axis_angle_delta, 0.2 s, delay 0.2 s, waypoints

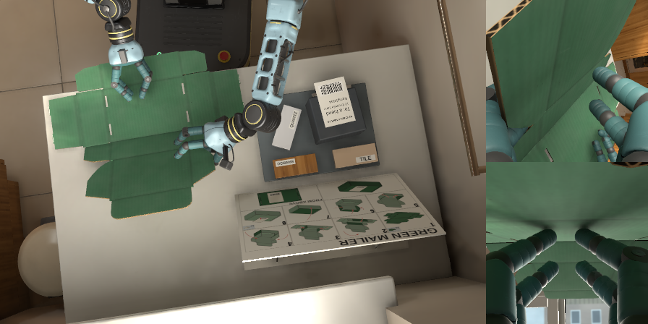R 430 -75 830, 82 17 -55, -20 98 1, 16, tips 18 -17 131, 19 15 131, -19 16 131, -19 -16 131. L 589 73 887, 32 -78 -54, -25 -62 75, 47, tips 19 31 131, 19 -32 131, -19 -34 132, -19 31 131. Base. Camera 752 208 2134, -12 0 -99, -3 100 0

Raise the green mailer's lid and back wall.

right position: 0.0 -0.2 -0.8; rotation: -0.59 0.80 0.07 1.0; gripper: 2.0; thumb: 0.2 0.0 0.1; index: 0.0 0.3 0.2; middle: 0.0 0.0 0.0; ring: 0.0 0.0 0.0
left position: -2.7 -0.4 1.3; rotation: 0.03 -0.68 -0.73 19.6; gripper: 4.6; thumb: 0.0 0.0 -0.1; index: 0.0 0.1 0.0; middle: 0.0 0.6 -0.1; ring: 0.0 0.0 -0.1
base: 0.0 0.0 0.0
